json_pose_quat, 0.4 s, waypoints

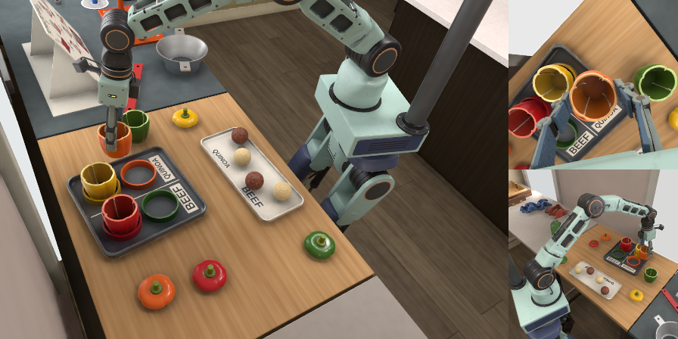R 685 31 136, 14 -2 -99, -18 -98 0, 73. Base. Camera 617 839 872, -25 -64 -73, -96 23 12
{"arm": {"position": [0.685, 0.031, 0.136], "rotation": [0.004, 0.993, -0.091, 0.071], "gripper": 0.073}, "base": [0.000, 0.000, 0.000]}

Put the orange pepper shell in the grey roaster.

{"arm": {"position": [0.640, 0.070, 0.123], "rotation": [0.015, 0.979, -0.192, 0.067], "gripper": 0.071}}
